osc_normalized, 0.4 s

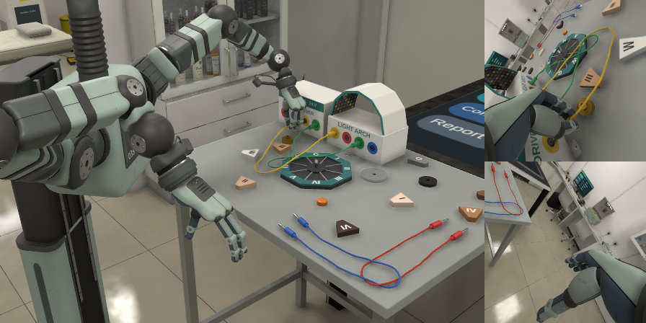R 377 -302 201, 0 0 -100, 95 -30 0, 81, tips 13 -10 103, 18 89 104, 3 90 105, -11 90 102. L 404 563 49, -8 8 -99, -73 68 12, 7, tips 13 -28 105, 20 -47 105, 5 -50 106, -8 -36 47. Base. Camera 579 -1019 718, -19 87 -45, 98 19 -3

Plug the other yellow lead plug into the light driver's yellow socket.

[0.000, 0.000, 0.000, 0.000, 0.000, 0.000, -1.00, 0.000, 0.000, 0.000, 0.000, 0.000, 0.000, 0.000, 0.000, 0.000, 0.000, 0.000, 0.000, 0.004, -0.013, 0.005, 0.000, 0.000, 0.000, 1.00, 0.000, 0.000, 0.000, 0.000, 0.000, 0.000, 0.000, 0.000, 0.000, 0.000, 0.000, 0.000, 0.000, 0.000, 0.000]
